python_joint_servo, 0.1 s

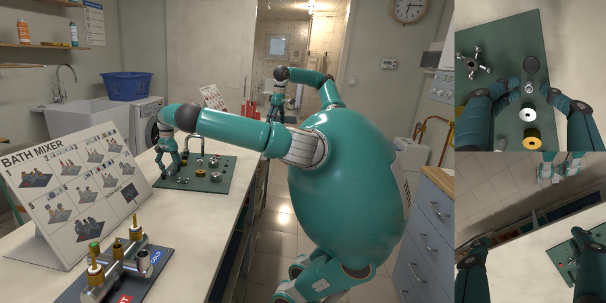R joints 138 93 -81 130 123 -96 -20, 345 -239 201, 0 -1 -100, 4 100 -1, 126, tips 0 -75 146, 12 74 147, -12 74 147. L joints 119 55 -98 69 -70 79 47, 616 214 30, -4 0 -100, 98 19 -4, 30, tips 0 24 145, 12 -23 146, -12 -23 146. Torso joints 402. Base. Camera -169 1000 501, 51 -80 -33, -84 -55 5
right.servo_j([2.401, 1.624, -1.415, 2.274, 2.140, -1.678, -0.346])
right.gripper.move(0.126)
right.move_thumb(0.000, -0.075, 0.146)
right.move_index(0.012, 0.074, 0.147)
right.move_middle(-0.012, 0.074, 0.147)
left.servo_j([2.074, 0.960, -1.715, 1.201, -1.219, 1.386, 0.816])
left.gripper.move(0.030)
left.move_thumb(0.000, 0.024, 0.145)
left.move_index(0.012, -0.023, 0.146)
left.move_middle(-0.012, -0.023, 0.146)
torso.move(0.402)
base.move(0.000, 0.000, 0.000)

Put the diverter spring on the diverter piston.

left.servo_j([2.073, 0.960, -1.715, 1.202, -1.219, 1.385, 0.817])
left.gripper.move(0.028)
left.move_thumb(0.000, 0.021, 0.145)
left.move_index(0.012, -0.021, 0.146)
left.move_middle(-0.012, -0.021, 0.146)
